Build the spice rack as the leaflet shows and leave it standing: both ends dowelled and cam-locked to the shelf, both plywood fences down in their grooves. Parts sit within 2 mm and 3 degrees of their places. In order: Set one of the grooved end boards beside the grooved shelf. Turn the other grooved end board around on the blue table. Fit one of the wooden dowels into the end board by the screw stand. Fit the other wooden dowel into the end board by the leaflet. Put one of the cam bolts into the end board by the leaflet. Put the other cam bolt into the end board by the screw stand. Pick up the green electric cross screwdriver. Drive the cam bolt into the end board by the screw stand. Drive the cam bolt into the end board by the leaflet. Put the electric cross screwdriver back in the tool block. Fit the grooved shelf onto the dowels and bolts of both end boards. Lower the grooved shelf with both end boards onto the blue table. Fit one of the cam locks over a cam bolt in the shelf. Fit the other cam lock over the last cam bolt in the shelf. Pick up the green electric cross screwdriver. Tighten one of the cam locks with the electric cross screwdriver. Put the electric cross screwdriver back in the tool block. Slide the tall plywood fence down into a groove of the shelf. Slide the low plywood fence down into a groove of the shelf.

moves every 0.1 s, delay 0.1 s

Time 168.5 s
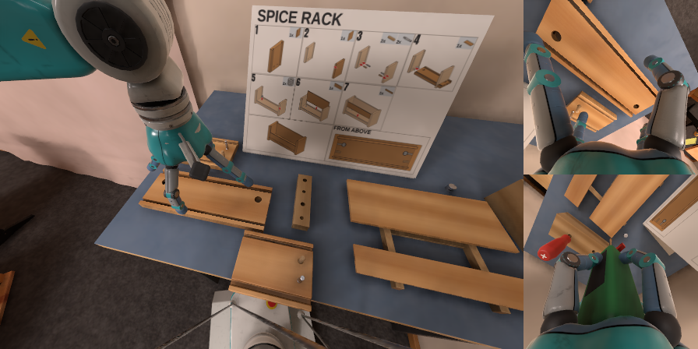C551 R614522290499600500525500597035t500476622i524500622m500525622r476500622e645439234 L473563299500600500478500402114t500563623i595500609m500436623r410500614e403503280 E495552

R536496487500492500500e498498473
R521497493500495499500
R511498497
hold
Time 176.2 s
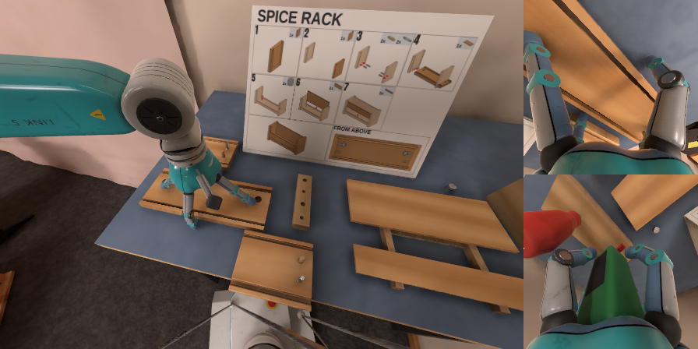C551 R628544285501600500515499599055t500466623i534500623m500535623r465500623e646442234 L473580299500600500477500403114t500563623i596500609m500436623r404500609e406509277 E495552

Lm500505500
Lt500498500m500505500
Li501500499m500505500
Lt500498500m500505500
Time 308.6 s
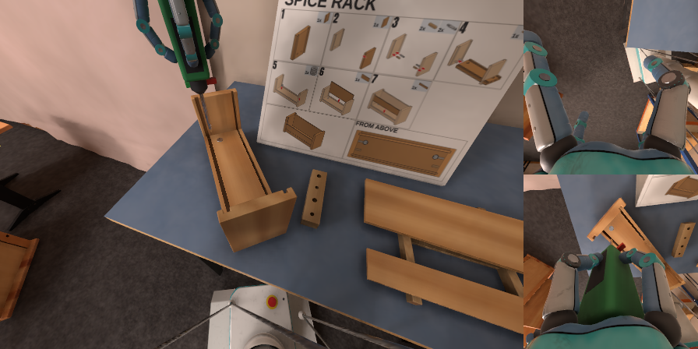C551 R474523331500600500533500406035t500477622i524500622m500525622r476500622e541459303 L412526282500600501588499548112t500563623i596500609m500437624r405500609e359445240 E495552

R504512509
R502509505
R501506501
R501505499
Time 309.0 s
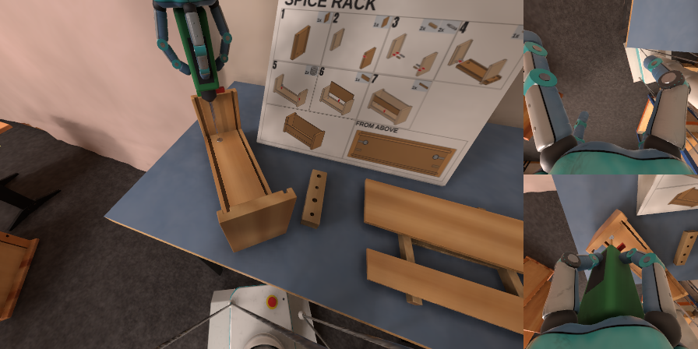C551 R476529335500600500533500406035t500477622i524500622m500525622r476500622e540464302 L412526282500600501588499548112t500563623i596500609m500437624r405500609e359445240 E495552

R500503499
R500501499t500532478i457501465r543501466
R500499499
hold
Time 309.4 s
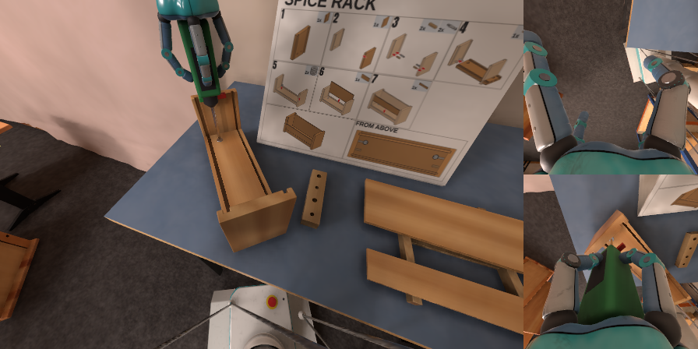C551 R476532335500600500533500406035t500477622i524500622m500525622r476500622e540465302 L412526282500600501588499548112t500563623i596500609m500437624r405500609e359445240 E495552

hold
R500499499i457501465r543501466
R500502499i457501465r543501466
R500504499i457501465r543501466
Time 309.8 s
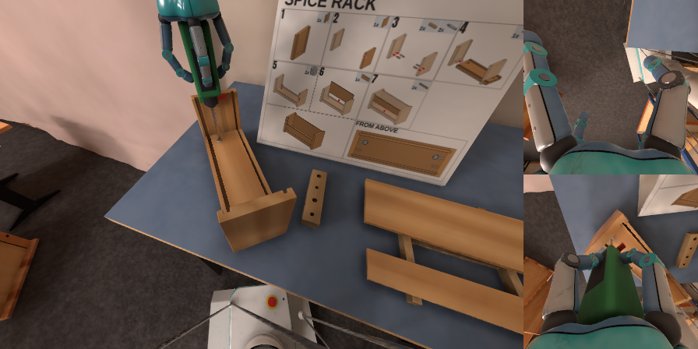C551 R476532335500600500533500406035t500477622i524500622m500525622r476500622e540465302 L412526282500600501588499548112t500563623i596500609m500437624r405500609e359445240 E495552

R501506499i457501465r543501466
R501508499i457501466r543501467
R501509499i457501466r543501467
R501510499i457501466m500457466r543501466
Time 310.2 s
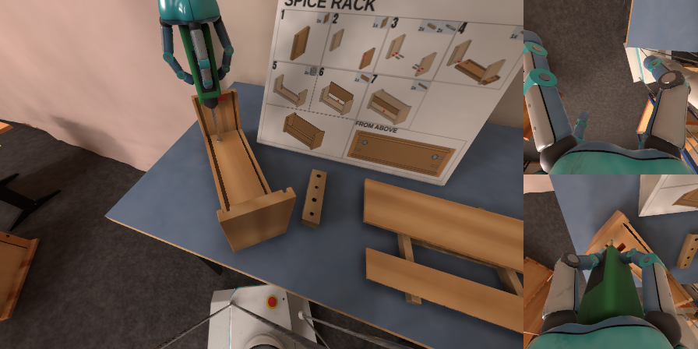C551 R476533335499600501533501406035t500477622i524500622m500525622r476500622e540466302 L412526282500600502588499548112t500563623i596500609m500437624r405500609e358445240 E495552

hold
R501511498
hold
hold
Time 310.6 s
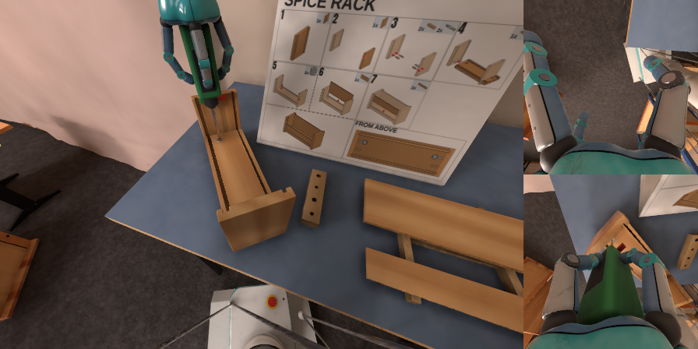C551 R476533335499600501534501406035t500477622i524500622m500525622r476500622e540466302 L412526282500600502588499548112t500563623i596500609m500437624r405500609e358445240 E495552

hold
R501511499
hold
hold
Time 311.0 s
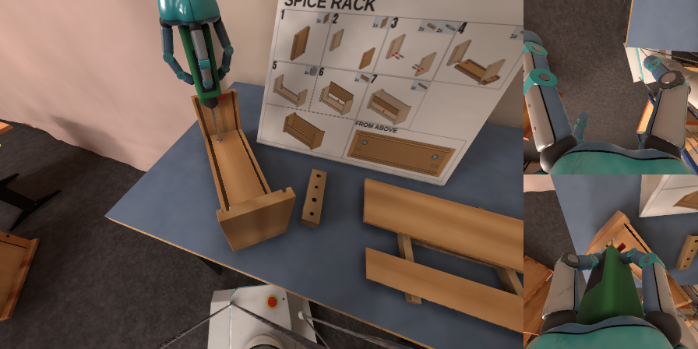C551 R476533335499600501535501406035t500477622i524500622m500525622r476500622e540466302 L412526282500600502588499548112t500563623i596500609m500437624r405500609e358445240 E495552

hold
R501512498
hold
R501511498
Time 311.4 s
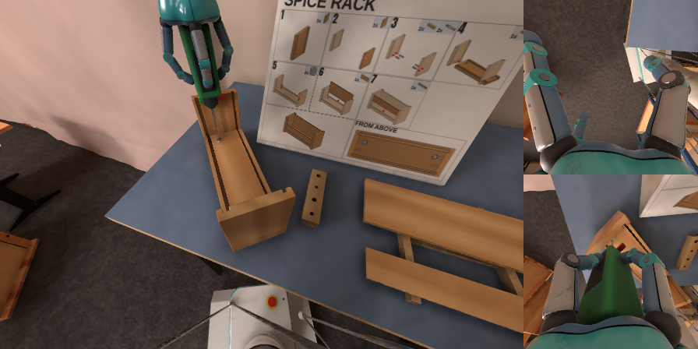C551 R476533335499600501535501406035t500477622i524500622m500525622r476500622e540466302 L412526282500600502588499548112t500563623i596500609m500437624r405500609e358445240 E495552

hold
hold
hold
R501508499
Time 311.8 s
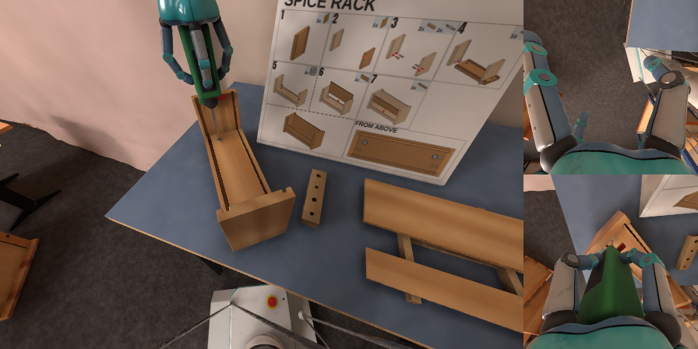C551 R476533335499600501535501406035t500477622i524500622m500525622r476500622e540466302 L412526282500600502588499548112t500563623i596500609m500437624r405500609e358445240 E495552

R501502499500501500500
R501491497499501500500
R502480493499503499500
R508480477
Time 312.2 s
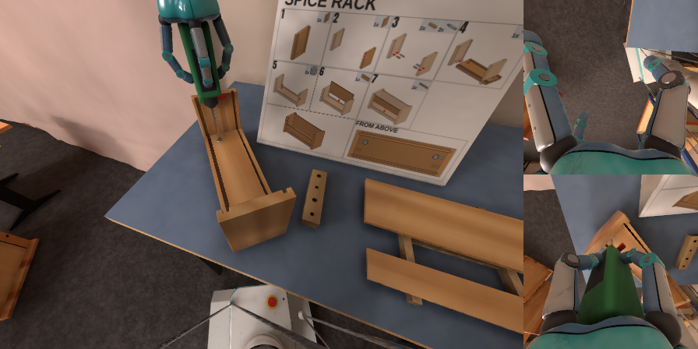C551 R476531335500600500535500406035t500477622i524500622m500525622r476500622e541465302 L412526282501600501588499548112t500563623i596500609m500437624r405500609e359445240 E495552

R514488460
R518494453e530486510
R518496451e525489507
R518497450e520490504
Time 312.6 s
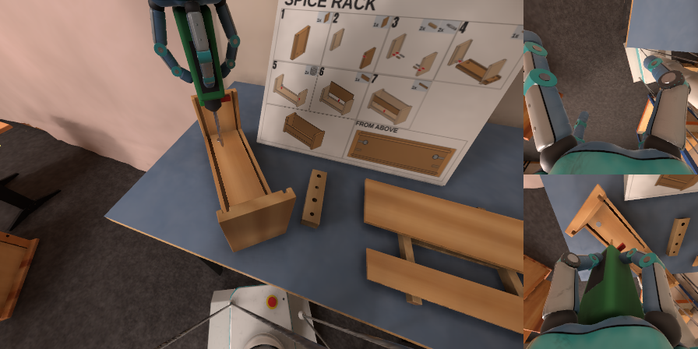C551 R481526320500600501533501406035t500477622i524500622m500525622r476500622e551459306 L412525282500600501588499548112t500563623i596500609m500437624r405500609e358445240 E495552

R518497449
R518499450
R517501454
R513503463
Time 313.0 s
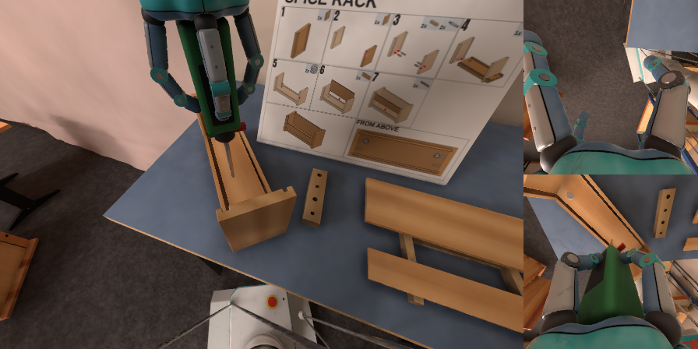C551 R489526299500600501533501406035t500477622i524500622m500525622r476500622e559455307 L412525282501600501588499548112t500563623i596500609m500437624r405500609e358444240 E495552

R509503475
R505501486
R502499493
R501498497
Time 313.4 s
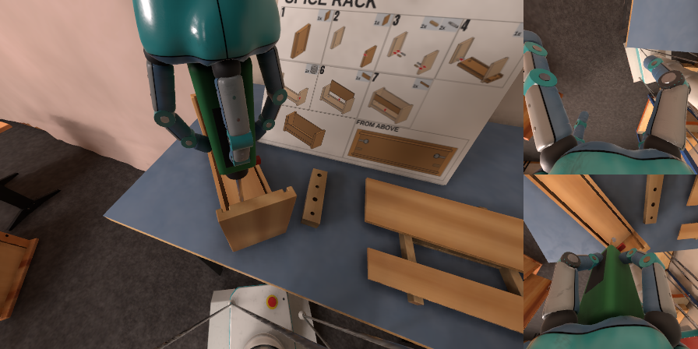C551 R493528287500600500533500406035t500477622i524500622m500525622r476500622e560456308 L412525282500600501588499548112t500563623i596500609m500437624r405500609e359444240 E495552

hold
hold
hold
hold
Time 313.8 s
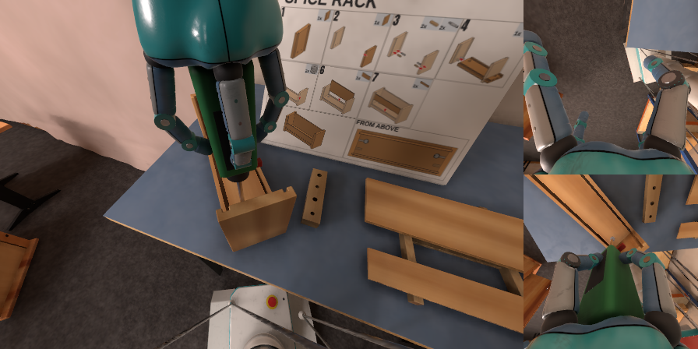C551 R493528286500600500533500406035t500477622i524500622m500525622r476500622e560456308 L412525282500600501588499548112t500563623i596500609m500437624r405500609e359444240 E495552

R501502498
R501505496
R501506496
R500505498
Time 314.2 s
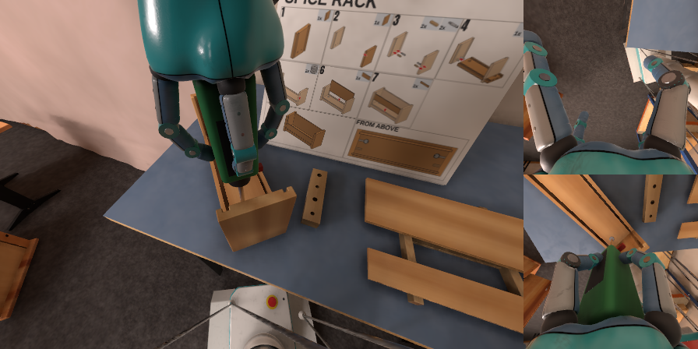C551 R494530285500600500533500406035t500477622i524500622m500525622r476500622e560457308 L412525282500600501588499548112t500563623i596500609m500437624r405500609e359444240 E495552

R500503499
hold
hold
hold
R500501499
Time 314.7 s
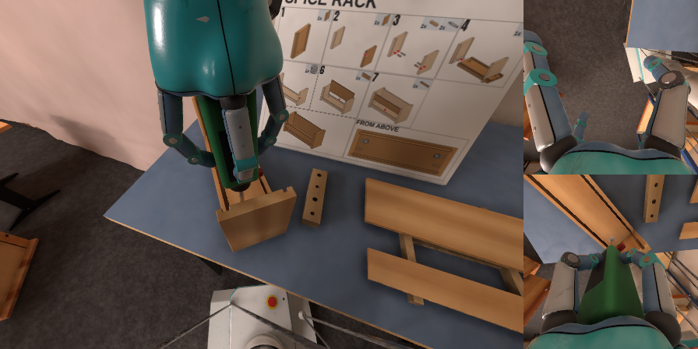C551 R494531285500600500533500406035t500477622i524500622m500525622r476500622e560458308 L412525282500600501588499548112t500563623i596500609m500437624r405500609e359444240 E495552

R500504499
R501505499
R501507499
R501508500
hold
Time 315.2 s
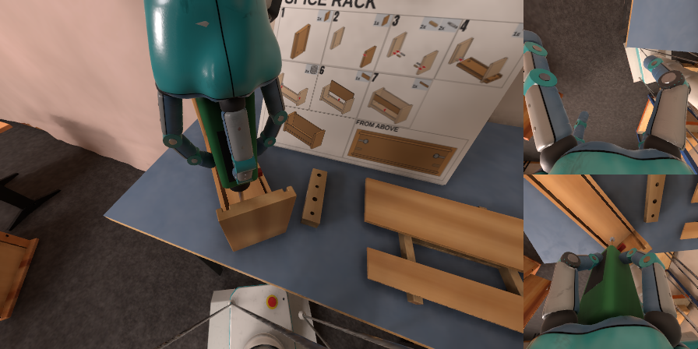C551 R493532286500600500533500406035t500477622i524500622m500525622r476500622e559458308 L412525282500600502588499548112t500563623i596500609m500437624r405500609e358445240 E495552

R502507499
R502508499
hold
hold
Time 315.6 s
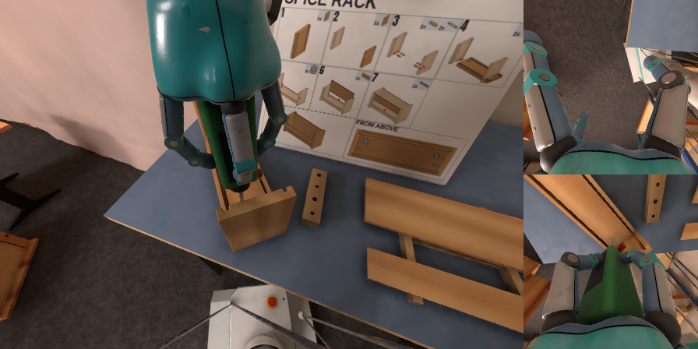C551 R493532286500600500533500406035t500477622i524500622m500525622r476500622e560459308 L412525282500600502588499548112t500563623i596500609m500437624r405500609e358445240 E495552

R501509499
hold
R502508499
hold
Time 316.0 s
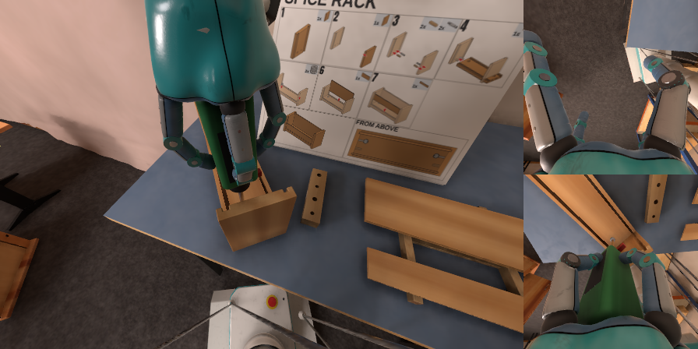C551 R493532286500600500534500406035t500477622i524500622m500525621r476500622e559459308 L412525282500600502588499548112t500563623i596500609m500437624r405500609e358445240 E495552

hold
hold
R502509499
hold
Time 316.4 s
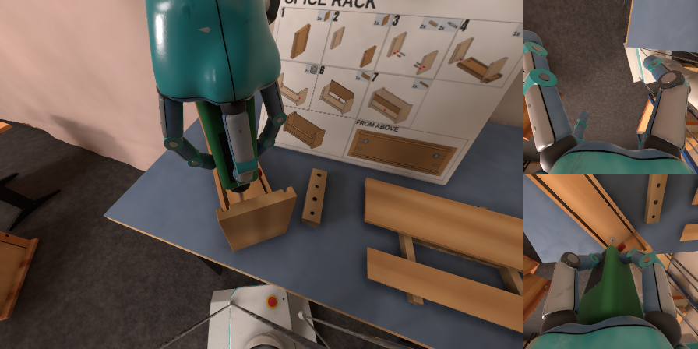C551 R493532286500600500535500406035t500477622i524500622m500525621r476500622e559459308 L412525282500600502588499548112t500563623i596500609m500437624r405500609e358445240 E495552

hold
hold
hold
hold
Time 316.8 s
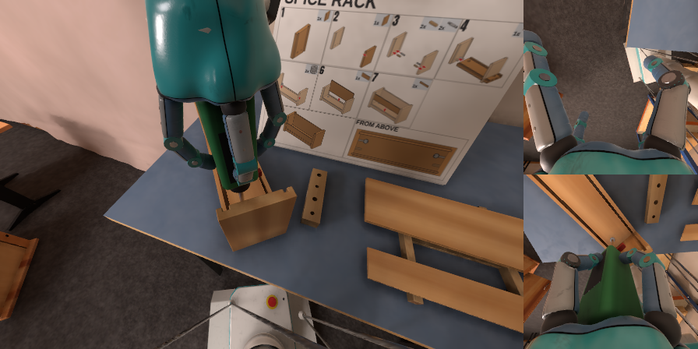C551 R493532286500600500535500406035t500477622i524500622m500525621r476500622e559459308 L412525282500600502588499548112t500563623i596500609m500437624r405500609e359445240 E495552

hold
R501502500500501500500
R500496499
R499489499500501500500
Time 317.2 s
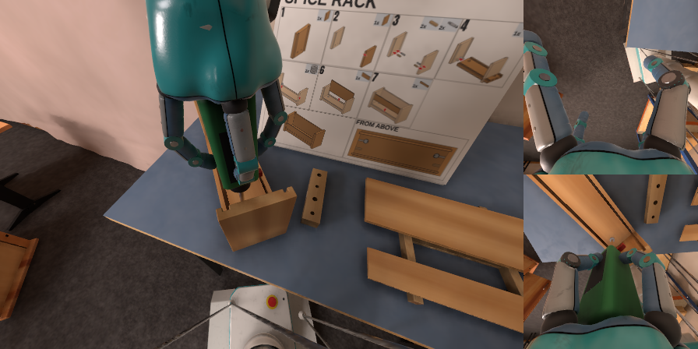C551 R493532285500600500535500406035t500477622i524500622m500525622r476500622e560459308 L412525282500600501588499548112t500563623i596500609m500437624r405500609e359444240 E495552

R500483501
R506475510501505501500
R514469519501512502500
R526466523502522502500
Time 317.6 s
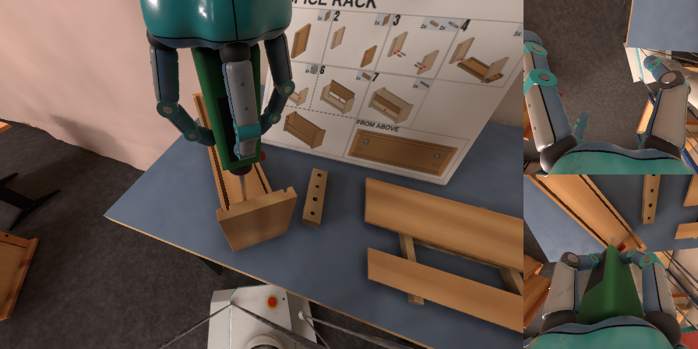C551 R495524288499600501530501405035t500477622i524500622m500525622r476500622e562455308 L412525282501600502588499548112t500563623i596500609m500437624r405500609e359444240 E495552

R537465523503530503500e546473496
R542463522503533503500
R542463521503533503500
R542464522503533503500
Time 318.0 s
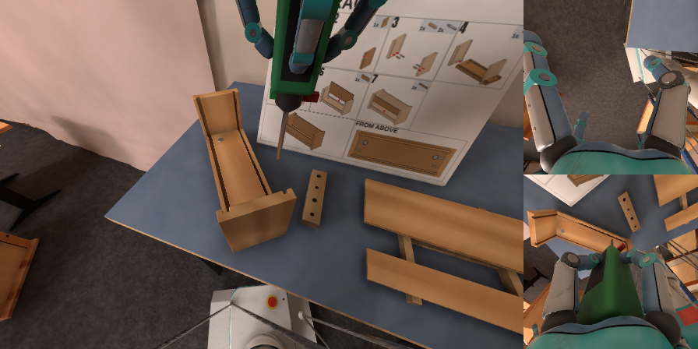C551 R511510299496600506485505401035t500477622i524500622m500525622r476500622e581445306 L412526282500600501587499548112t500563623i596500609m500437624r405500609e358445240 E495552

R542464522503534503500
R544468519503534503500
R545474515503534502500
R548484508502534501500e539489473
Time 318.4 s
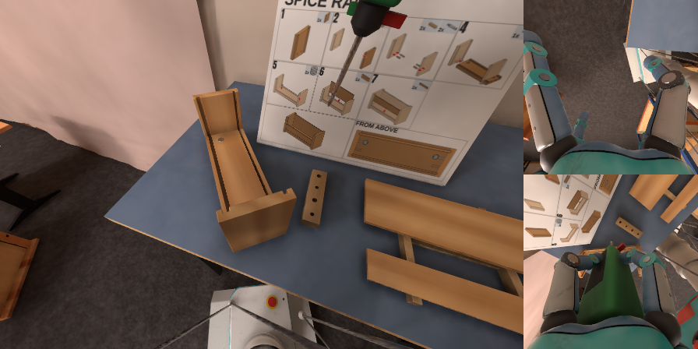C551 R531496308495599513438507422035t500477622i524500622m500525622r476500622e603437297 L412526282501600501588499548112t500563623i596500609m500437624r405500609e359445240 E495552

R551494502501533500500e538493471
R553501497500534499500e537498470
R554505495499534499500e534502469
R554506494499534499500
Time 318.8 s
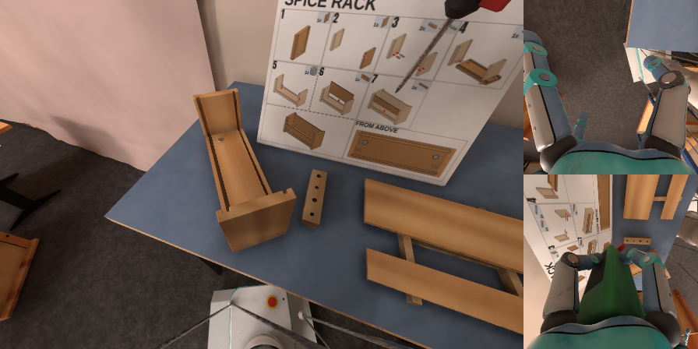C551 R553494309502599515407508464035t500477622i524500622m500525622r476500622e620434284 L412526282501600501588499548112t500563623i596500609m500437624r405500609e358445240 E495552

R554505494500534499500
R554505494500534499500
R554506494499534499500
R554506494499533499500
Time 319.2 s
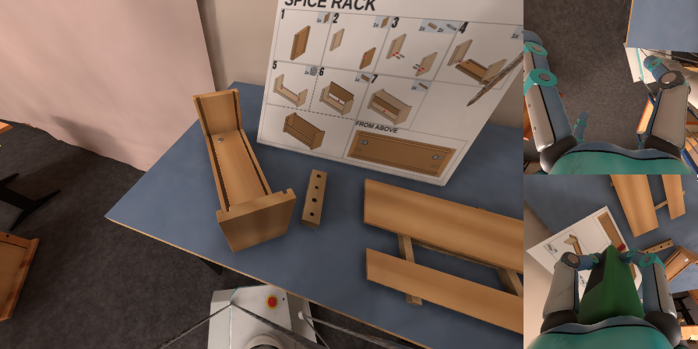C551 R578498306510599511401508515035t500477622i524500622m500525622r476500622e634436267 L412526282501600501588499548112t500563623i596500609m500437624r405500609e358445240 E495552

R554505495500534499500
R554505495500534499500
R554505494500534499500
R549506489500534499500
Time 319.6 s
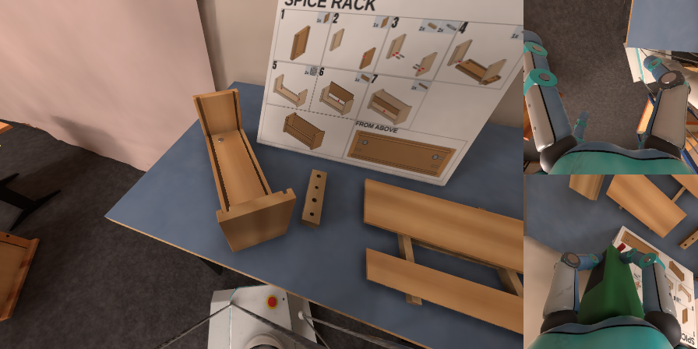C551 R602501304514599504422509562035t500477622i524500622m500525622r476500622e642438250 L412526282501600501588499548112t500563623i596500609m500437624r405500609e358445240 E495552

R543507484500534500500
R533508477501533502500
R526508469502533504500
R521509464503533504500e501502454
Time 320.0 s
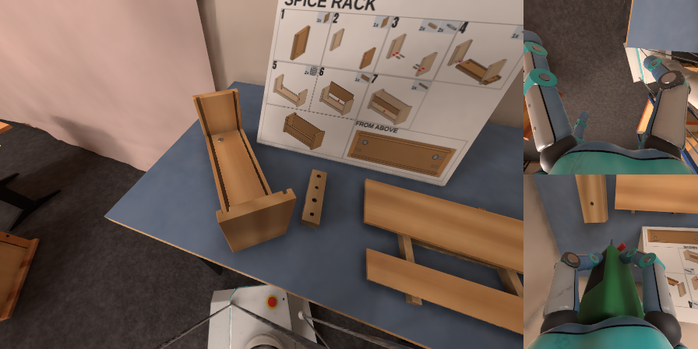C551 R619506295512599497463507593035t500477622i524500622m500525622r476500622e645439235 L412526282500600501588499548112t500563623i596500609m500437624r405500609e358445240 E495552

R519509463503533504500
R518509462503534505500
R518509463503532505500
R514507471502525503500
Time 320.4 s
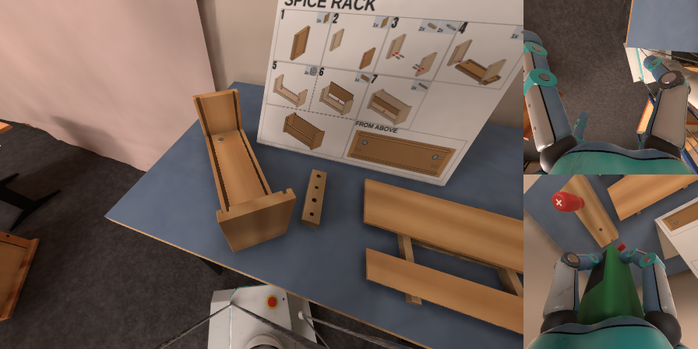C551 R627511279503600498513501599035t500477622i524500622m500525622r476500622e643439214 L412526282500600501588499548112t500563623i596500609m500437624r405500609e358445240 E495552

R509503481501517502500
R505501490500509501500
R502500495500504501500
hold
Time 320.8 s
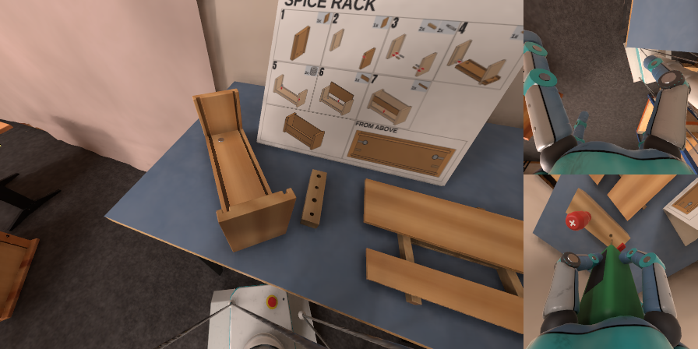C551 R631513272500600499535501594035t500477622i524500622m500525622r476500622e640438203 L412526282500600501588499548112t500563623i596500609m500437624r405500609e358445240 E495552

hold
hold
hold
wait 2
R501505500500501500500
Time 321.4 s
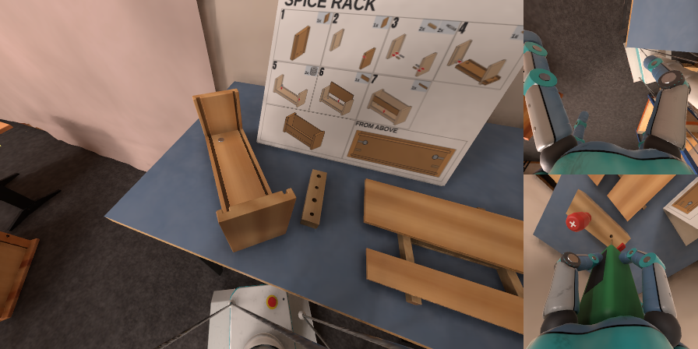C551 R631513271500600499536501593035t500477622i524500622m500525622r476500622e640438203 L412526282500600501588499548112t500563623i596500609m500437624r405500609e358445240 E495552

R501513501499501500500
R501516501
R501515501499500500500e504503509
R501510500
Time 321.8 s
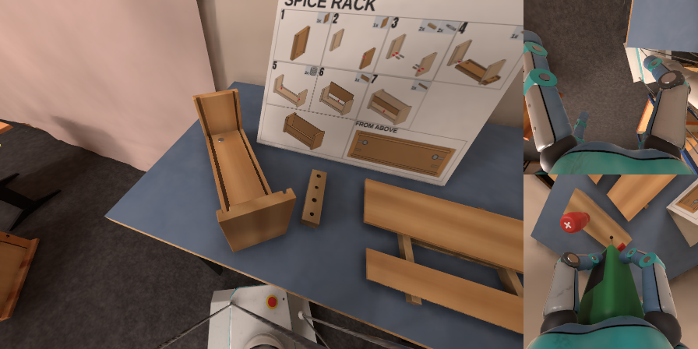C551 R631519272499600498537502593035t500477622i524500622m500525622r476500622e641438206 L412526282500600502588499548112t500563623i596500609m500437624r405500609e358445240 E495552

R500505500
hold
hold
hold
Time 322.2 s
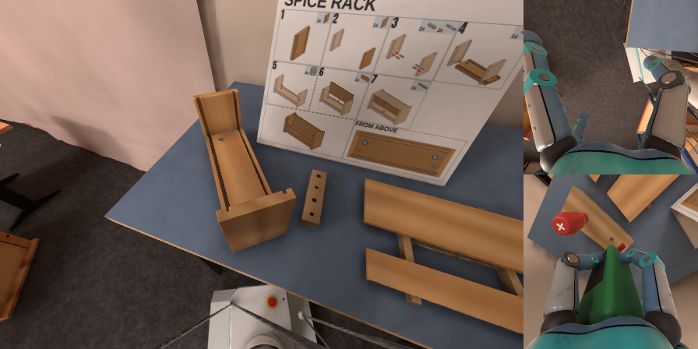C551 R632523272499600498537502593035t500477622i524500622m500525622r476500622e642439208 L412526282500600502588499548112t500563623i596500609m500437624r405500609e358445240 E495552

hold
hold
R500499499
R500500499
R499501499
